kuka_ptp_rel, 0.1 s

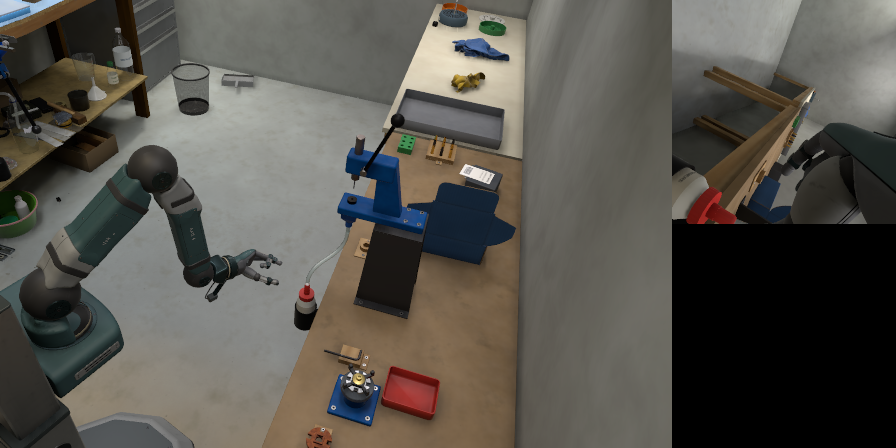R joints 19 42 133 -67 -76, 562 -201 65, 49 -78 -37, 85 53 0, 40, tips 15 9 124, 15 84 126, 6 43 74. Torso joints 616. Base. Camera -254 -847 1169, 65 38 -66, 56 -82 9

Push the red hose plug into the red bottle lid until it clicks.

END
